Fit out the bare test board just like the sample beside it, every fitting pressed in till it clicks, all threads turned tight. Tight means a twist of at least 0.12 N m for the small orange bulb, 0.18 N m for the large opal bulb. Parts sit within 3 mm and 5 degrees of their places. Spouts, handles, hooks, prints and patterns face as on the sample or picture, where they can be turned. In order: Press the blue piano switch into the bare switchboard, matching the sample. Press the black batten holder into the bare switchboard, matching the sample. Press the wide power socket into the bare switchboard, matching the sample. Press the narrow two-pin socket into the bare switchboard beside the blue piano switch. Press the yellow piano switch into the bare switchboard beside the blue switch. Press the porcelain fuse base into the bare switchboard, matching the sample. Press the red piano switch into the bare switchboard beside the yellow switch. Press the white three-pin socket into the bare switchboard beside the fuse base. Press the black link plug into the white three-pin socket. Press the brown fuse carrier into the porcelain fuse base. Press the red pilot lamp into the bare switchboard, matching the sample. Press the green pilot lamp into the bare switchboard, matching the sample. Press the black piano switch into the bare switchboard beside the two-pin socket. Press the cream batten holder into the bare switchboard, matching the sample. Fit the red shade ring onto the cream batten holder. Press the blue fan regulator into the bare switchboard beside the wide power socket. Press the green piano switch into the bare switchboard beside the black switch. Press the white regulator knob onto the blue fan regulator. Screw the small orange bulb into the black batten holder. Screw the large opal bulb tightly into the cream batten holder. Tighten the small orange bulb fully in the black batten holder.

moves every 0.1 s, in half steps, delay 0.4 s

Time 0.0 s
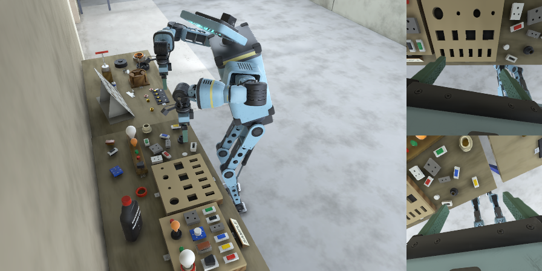C539 R441735653501600500490500600110e451687729 L472738543500600500490500600110e548680534

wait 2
L501506498
L503512495503498500500
L506522495504494501500e507526490
L505530496507494500500e508540486
L504540498509494501500e506548485
L503548500512494501500e506554485
L500556507512496501500e502564484
L496562517513496499500e493568485
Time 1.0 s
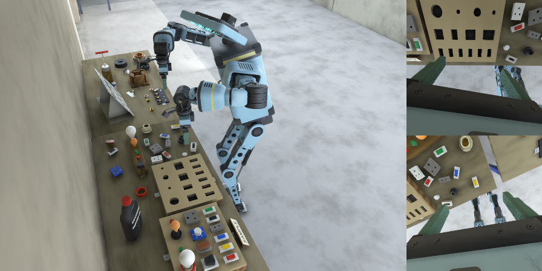C539 R441735653501600500490500600110e451687729 L473743542500600504487496599110e550685532

L488568528513498499500e482574487
L479570539513502499500e473576490
L473570552511506498500
L466566565511510498500e452574498
L461560575508512499500e443570504
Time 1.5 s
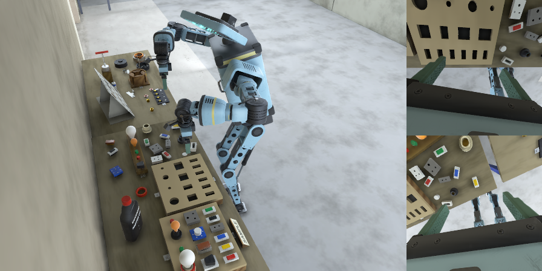C539 R441735653500600500490500600110e451687729 L471760546500599516484484597110e549702528

L453552587506516499500e430564509
L451546593503520500500e421554515
L452538591499522502500e417542520
L455528591496524502500e417530524
L459518589493524503500e417518527
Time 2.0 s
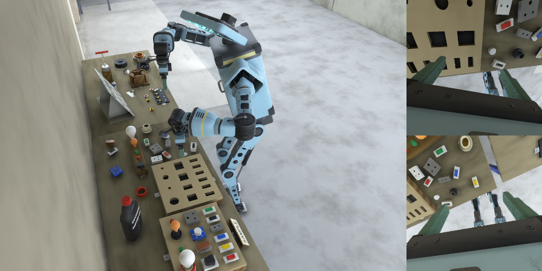C539 R441735653500600500490500600110e452687729 L463775564503597523493477597110e535722528

L461512583491522506500e419508531
L466508576488522506500e424500532
L470502567488522506500e428492532
L474500558487520505500e436488531
L476498547485518507500e445484529
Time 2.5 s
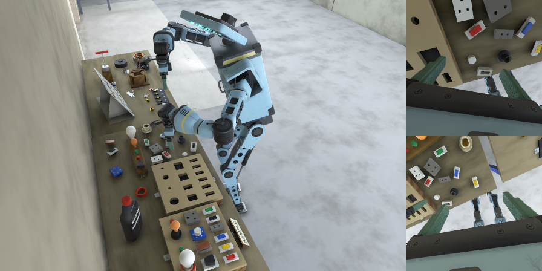C539 R441735653501600500490500600110e451687729 L451782588506598517514482597110e512729535

L481496538488514506500e457482526
L486498530491512506500e466484520
L491496520492508504500e474488516
L494498513493506503500e485494511
Le494494505
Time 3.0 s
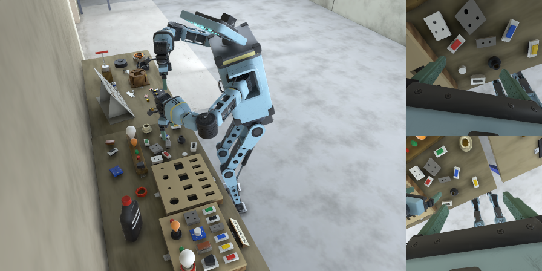C539 R441735653501600500490500600110e451687729 L444782602502600504532495595110e496726543

hold
hold
hold
R487506511 L495510514500500500460
R472514522 L492524529500500500460
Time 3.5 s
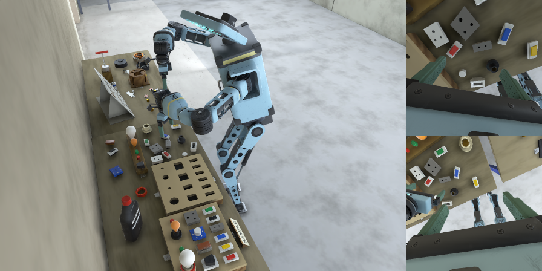C539 R441735653501600500490500600110e451687729 L443782605500600500537500593110e492724546

R452526537 L485542548501500498460
R438532546 L478552563500500500460
R429536552 L476560569500500500460
R427538554 L476560569502500501472
R427538554 L480560562
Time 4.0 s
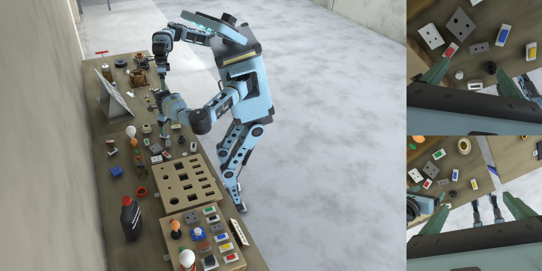C539 R435738657501600500490500600110e451690733 L441786611500600500537500593080e488727550

R430536553 L484554550
R435534550500500503500 L488544534500500500500e481518533
R443530543 L493532517
R455522532 L497518508
R471514521
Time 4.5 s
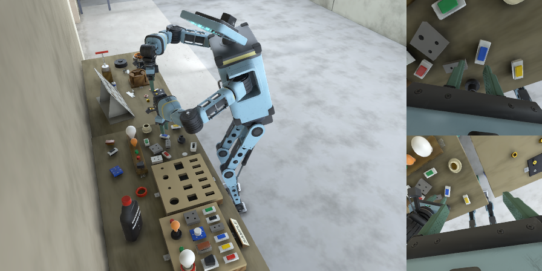C539 R414749673501600500490500600110e449697741 L435803629500600500537499593038e478736564

R487508511
hold
R500500500
hold
hold
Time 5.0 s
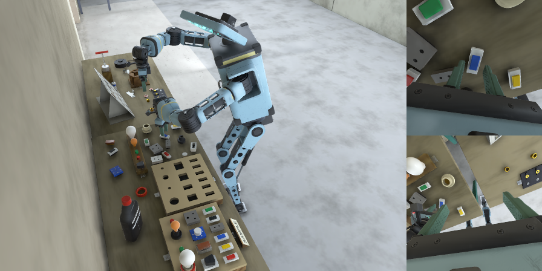C539 R406753679500600500490500600110e448701744 L434807630500600500537500593038e477738567

L499506502
L499516502
L499524502
L499524502500502500500
L500522500
L500516500
L500508500
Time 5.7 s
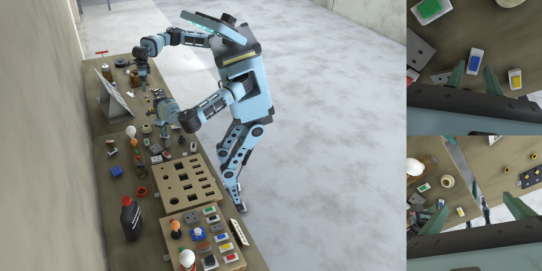C539 R406753679500600500490500600110e448701744 L434809630500600500537500593038e477739568

hold
hold
L500500500500500500462
hold
hold
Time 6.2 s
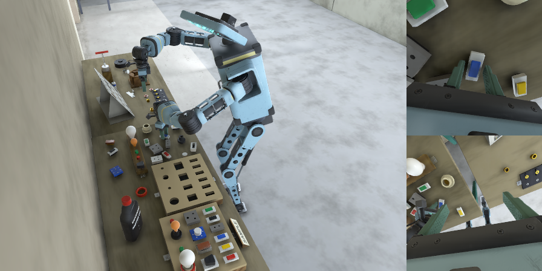C539 R406753679500600500490500600110e448701744 L434813631501600500537500593038e477741568

hold
hold
hold
L500478500
L502454497500498500500
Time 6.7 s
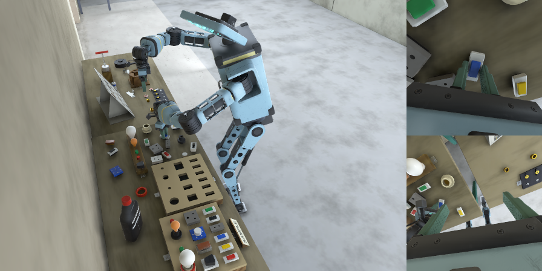C539 R406753679500600500490500600110e448701744 L434813630501600500537500593025e477741568

L511432481500494500500
L526426460500492500500
L537438433500488500500e541460431
L550460415501482498500e558468421
L554478406501480498500e571476420
L557488406498480499500
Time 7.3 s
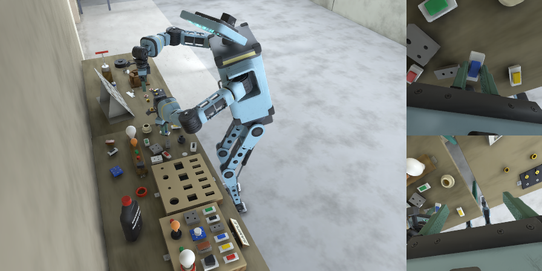C539 R405753679500600500490500600110e448701744 L437800626500600500534500594025e479736562

L556488405498480499500
L556492405500480500500
L556496405500480500500
L557496403500480500500
L557496406500482500500
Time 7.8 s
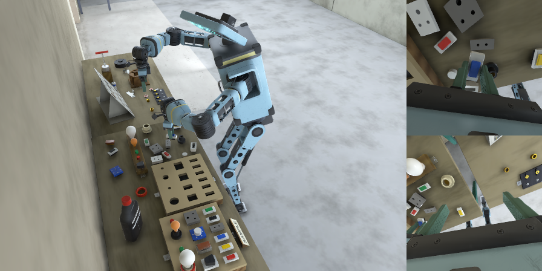C539 R406753679500600500490500600110e448701744 L451793602500600500517500599025e499729542

L556496405498480499500
L556498405498480499500
L557498403500480500500
L556500405500480500500
L556502405498480499500
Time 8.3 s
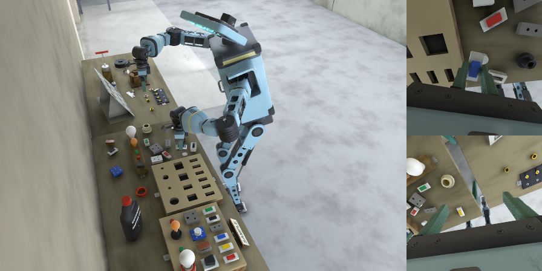C539 R406753679500600500490500600110e448701744 L466792576500600500499499600025e526722529

L557504403498480499500
L556504407500480500500
L553508412500482500500e560478508
L548514419500484500500
L532520442500488500500
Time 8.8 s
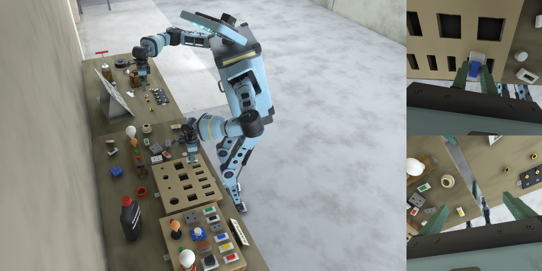C539 R406753679500600500490500600110e448701744 L481793550500600500480500598025e550712527

L523524465
L509514484498498499500
hold
hold
hold
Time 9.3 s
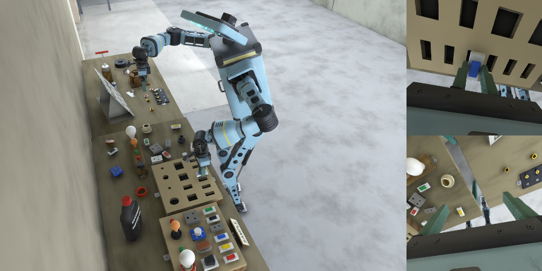C539 R406754679500600500490500600110e449701744 L491797532500600501468499595025e561708529

L499508502
L500516503
L502520501
L500522500
L499522502
L500522500
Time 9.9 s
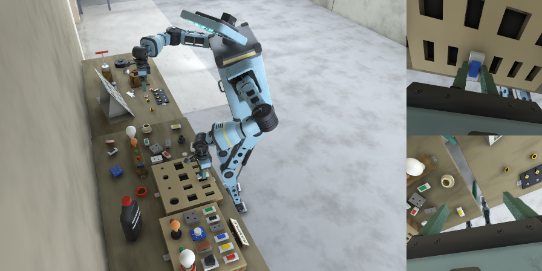C539 R406753679500600500490500600110e449700744 L491799531500600500467500595025e560708529

L500520500
L500522500
L500524500
hold
hold
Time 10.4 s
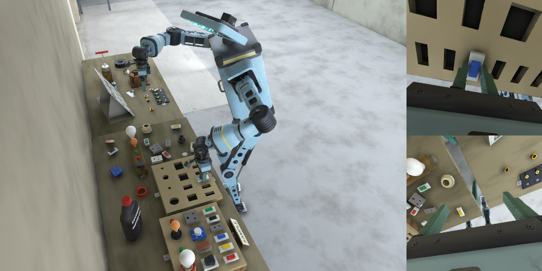C539 R406753679500600500490500600110e449700743 L492803531500600500467500595025e558709528

hold
L500510503
L500498503
L499496502
hold
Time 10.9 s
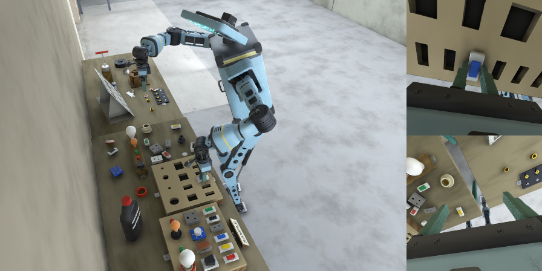C539 R406754680500600500490500600110e449701743 L492803531500600500467500595025e558709528

hold
hold
L500500500500500500500
hold
hold
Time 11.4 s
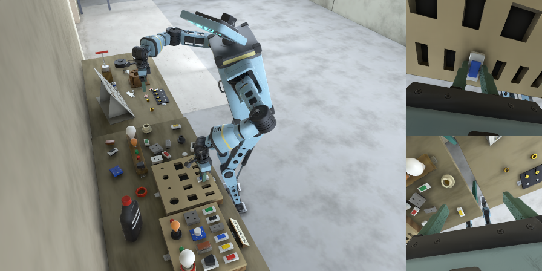C539 R406753679500600500490500600110e449700744 L492803531500600500467500595025e558709528

hold
L500500500500500500510
L500500500500500500509
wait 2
L500500500
L500482503
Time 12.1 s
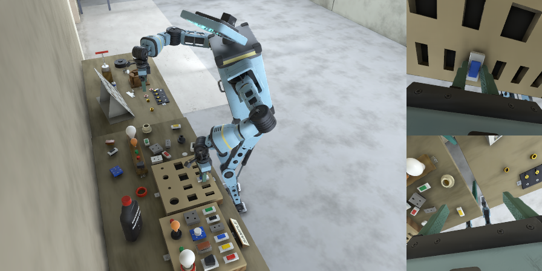C539 R406753679500600500490500600110e449700744 L492803531500600500467500595034e558709528

L498460506
L491446526
L482444553502500501526
L472462578
L464486595
L461504603
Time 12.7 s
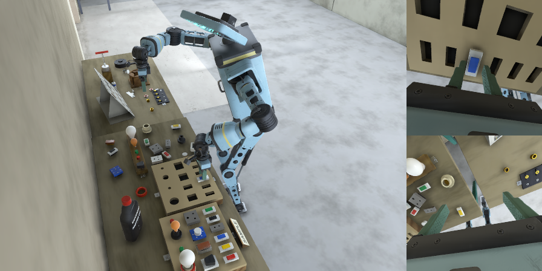C539 R406753679500600500490500600110e449700744 L491796534500600500467500595034e560708529

L461510607
L462512605
L463512604
L462512605
L462512605e397540518
